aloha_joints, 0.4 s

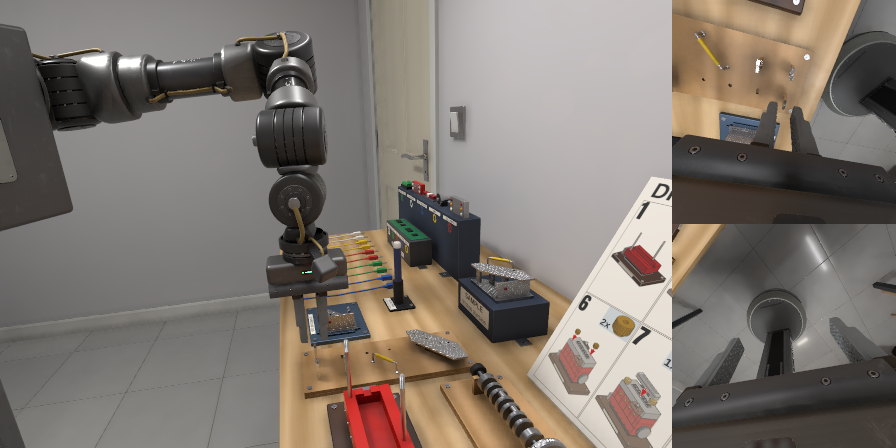R joints 146 17 -127 138 -41 25 -156, 355 -154 298, 0 0 -100, 0 -100 0, 110. L joints 96 26 -120 102 -62 0 -79, 506 213 49, 0 0 -100, -90 -44 0, 18. Torso joints 771. Base. Camera 721 -258 358, -32 91 -27, 95 31 -8
[1.669, 0.451, -2.100, 1.774, -1.080, -0.006, -1.387, 0.17, 2.545, 0.303, -2.217, 2.404, -0.719, 0.439, -2.726, 1.00, 0.771, 0.000, 0.000, 0.000]

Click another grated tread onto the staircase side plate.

[1.623, 0.444, -2.112, 1.736, -1.053, -0.033, -1.414, 0.17, 2.546, 0.303, -2.216, 2.406, -0.719, 0.438, -2.725, 1.00, 0.771, 0.000, 0.000, 0.000]
